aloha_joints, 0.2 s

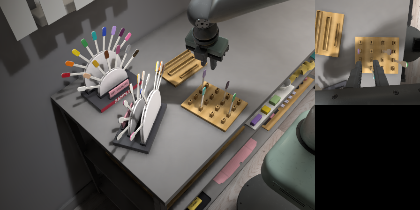R joints -56 6 -27 113 -15 68 114, 404 139 188, 5 -30 -95, -98 -18 0, 22. Torso joints 416. Camera 21 716 793, 48 -44 -76, -71 -70 -4
[-0.970, 0.109, -0.475, 1.975, -0.259, 1.182, 1.994, 0.20, 0.416]

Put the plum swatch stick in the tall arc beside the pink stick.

[-1.030, 0.076, -0.457, 2.102, -0.400, 1.227, 2.231, 0.20, 0.416]
